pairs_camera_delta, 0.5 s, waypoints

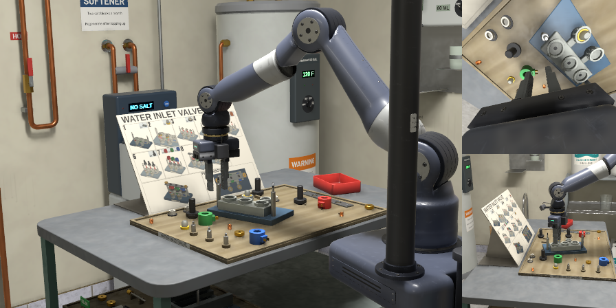R -35 80 1695, 2 98 19, 91 -10 40, 28. Base. Camera 501, -2 -98 -19

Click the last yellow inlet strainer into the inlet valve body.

position x=-72 y=+50 z=-61 rotation rx=-0.1 ry=-0.1 rz=+0.3 | base forward=+0 left=+0 turn_left=+0.0
